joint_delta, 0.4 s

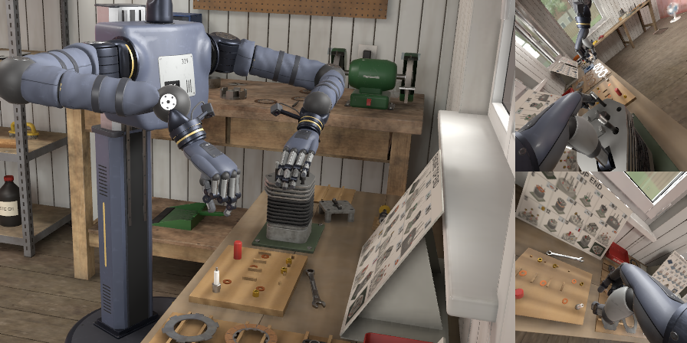R joints 94 66 -98 102 72 -52 31, 585 -319 172, 0 0 -100, 98 21 0, 10, tips 15 29 124, 15 64 125, 7 44 74, -10 40 66, -21 39 60. L joints 75 42 -87 106 86 -38 -8, 500 14 131, 3 -22 -97, -35 91 -22, 96, tips 11 14 121, 22 -114 121, 4 -115 124, -13 -114 119, -36 -121 89. Torso joints 640. Base. Camera 1395 -1182 608, -61 74 -29, 76 65 4

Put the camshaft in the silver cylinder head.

Rt500499500i500500500m499500499r500500500l499501499 L529504521513522467514500t500500500i500500500m500500500r500500500l500500500 B500500500
